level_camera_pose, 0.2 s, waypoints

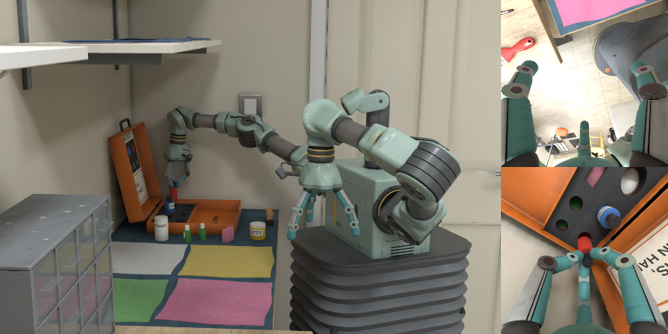R -274 534 2211, -10 99 1, -99 -10 -9, 12, tips 0 -11 146, 16 9 147, -11 5 145. L 152 419 1327, 0 100 0, -17 0 99, 142, tips 0 82 147, 71 -41 147, -71 -41 147. Base. Camera 643, 0 21 98, 100 0 0
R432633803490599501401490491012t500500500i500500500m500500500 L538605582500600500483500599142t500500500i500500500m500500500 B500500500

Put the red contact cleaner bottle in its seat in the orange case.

R431636803490599501401490494000t500518488i474485483m522488484 L538605582500600500482500598142
